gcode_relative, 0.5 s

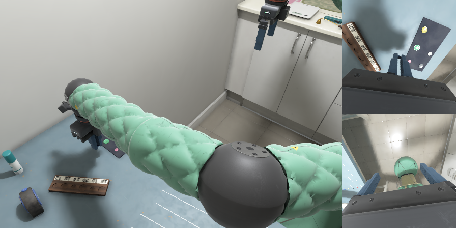R 542 36 1154, 0 0 -100, 0 -100 0, 110. L 852 562 912, 1 0 -100, 0 -100 0, 9. Camera 353 871 1560, 41 -60 -69, -82 -57 1

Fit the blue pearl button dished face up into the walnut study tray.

T1 G91 G1 X0.0 Y0.3 Z0.0
T2 G91 G1 X-59.6 Y78.3 Z-4.7 A0.0 B0.0 C0.0 S6.5
